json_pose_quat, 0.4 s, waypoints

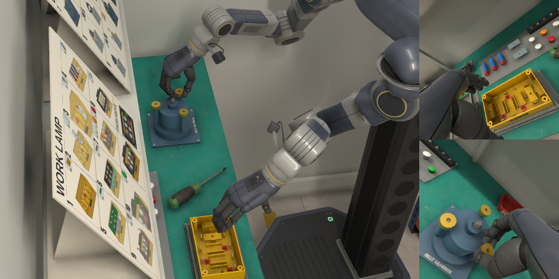R 450 -254 881, -1 0 -100, 100 2 -1, 10, tips 27 34 122, 22 59 124, 8 59 123, -10 40 62, -21 39 56. L 425 248 939, 0 0 -100, -100 0 0, 96, tips 15 12 123, 21 -106 124, 4 -106 125, -13 -107 122, -28 -104 102. Base. Camera 794 1168 2146, -21 -68 -70, -96 27 3
{"right": {"position": [0.450, -0.254, 0.881], "rotation": [0.004, -0.701, -0.713, 0.006], "gripper": 0.010, "thumb": [0.027, 0.034, 0.122], "index": [0.022, 0.059, 0.124], "middle": [0.008, 0.059, 0.123], "ring": [-0.010, 0.040, 0.062], "little": [-0.021, 0.039, 0.056]}, "left": {"position": [0.425, 0.248, 0.939], "rotation": [0.001, 0.707, -0.707, 0.001], "gripper": 0.096, "thumb": [0.015, 0.012, 0.123], "index": [0.021, -0.106, 0.124], "middle": [0.004, -0.106, 0.125], "ring": [-0.013, -0.107, 0.122], "little": [-0.028, -0.104, 0.102]}, "base": [0.000, 0.000, 0.000]}

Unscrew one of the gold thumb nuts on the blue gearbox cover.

{"right": {"position": [0.450, -0.256, 0.882], "rotation": [0.001, -0.322, -0.947, 0.003], "gripper": 0.000, "thumb": [0.018, 0.049, 0.118], "index": [0.022, 0.054, 0.122], "middle": [0.006, 0.054, 0.121], "ring": [-0.010, 0.041, 0.057], "little": [-0.021, 0.040, 0.053]}, "left": {"position": [0.426, 0.248, 0.939]}, "base": [0.000, 0.000, 0.001]}
